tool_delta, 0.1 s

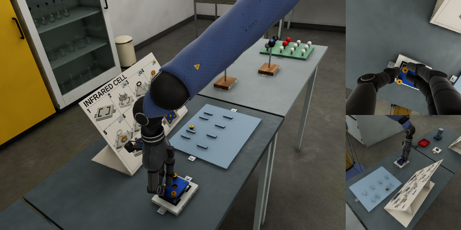R -95 623 545, 0 100 0, 27 0 96, 12, tips 0 -18 176, 15 17 178, -15 17 178. Camera 684, -6 57 82, 100 10 0

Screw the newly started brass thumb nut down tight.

R500500501500501458501t500500500i500501500m500500500
